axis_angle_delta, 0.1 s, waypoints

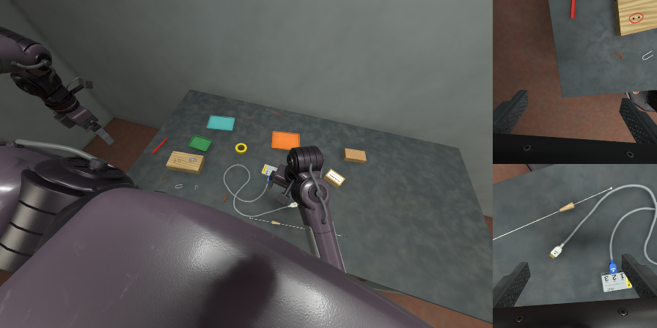R 375 21 1002, 0 0 -100, 0 100 0, 110. L 227 695 1084, 0 0 -100, 0 -100 0, 110. Base. Camera 114 39 1565, 45 24 -86, 47 -88 0

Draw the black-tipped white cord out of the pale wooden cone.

right position: 0.0 -0.1 -0.2; rotation: 0.19 -0.36 -0.91 1.1
left position: 0.0 -1.0 -0.2; rotation: 0.87 -0.48 -0.05 0.1
base: 0.0 0.0 0.0
